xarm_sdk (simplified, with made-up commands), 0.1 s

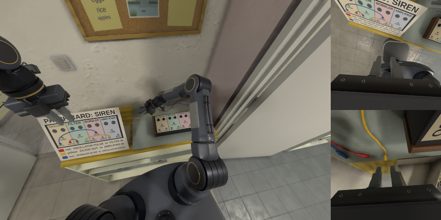R 592 -63 70, 17 75 -64, -98 22 0, 22. L 374 205 430, 0 0 -100, 0 -100 0, 22. Base. Camera 44 -29 745, 58 -24 -77, -39 -92 0
right.set_servo_cartesian([591.6, -62.7, 69.5, 179.8, 50.1, -102.7])
right.set_gripper_position(166)
left.set_servo_cartesian([374.3, 205.4, 430.0, -179.8, -0.1, -0.1])
left.set_gripper_position(167)
base.move(0.0, 0.0, 0.0)

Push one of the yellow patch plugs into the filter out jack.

right.set_servo_cartesian([595.4, -45.6, 54.7, 179.8, 50.1, -102.7])
base.move(-0.1, -0.1, 0.0)
